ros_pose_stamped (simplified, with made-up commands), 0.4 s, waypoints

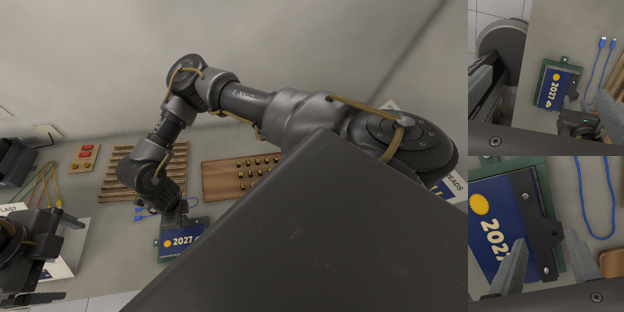R 366 -51 82, 1 0 -100, 81 -58 1, 41. L 356 149 318, 0 0 -100, 81 -59 0, 110. Base. Head -44 56. Camera 101 -49 735, 40 -39 -83, -69 -72 0
right_pose: {position: {x: 0.3655, y: -0.0514, z: 0.0818}, orientation: {x: 0.890, y: 0.456, z: 0.005, w: 0.001}}
right_gripper: {position: 0.0408}
left_pose: {position: {x: 0.3563, y: 0.1486, z: 0.3184}, orientation: {x: 0.892, y: 0.453, z: 0.001, w: 0.000}}
left_gripper: {position: 0.1100}
base: {forward: 0.0000, left: 0.0000, turn_left: 0.000}
head: {pan: -0.768, tilt: 0.977}

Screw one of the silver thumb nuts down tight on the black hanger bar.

right_pose: {position: {x: 0.3425, y: -0.1898, z: 0.1052}, orientation: {x: 0.892, y: 0.453, z: 0.001, w: 0.002}}
right_gripper: {position: 0.0372}
left_pose: {position: {x: 0.3563, y: 0.1486, z: 0.3185}, orientation: {x: 0.892, y: 0.453, z: 0.002, w: 0.000}}
base: {forward: -0.0001, left: 0.0000, turn_left: 0.000}
